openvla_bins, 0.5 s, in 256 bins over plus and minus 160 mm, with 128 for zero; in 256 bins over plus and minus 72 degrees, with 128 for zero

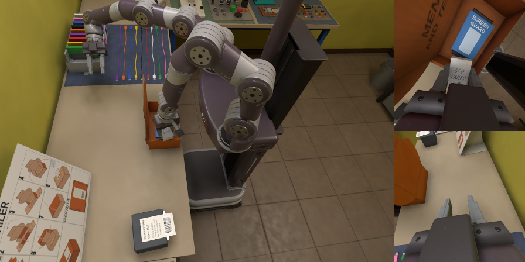R -445 -266 1052, 5 99 9, -99 6 -16, 40. L -133 -3 996, -16 44 89, 90 -32 31, 45. Base. Camera 1709, 10 -55 -83

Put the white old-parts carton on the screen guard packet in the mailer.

128 128 128 128 128 128 108 118 77 164 125 144 153 116 128 128 128
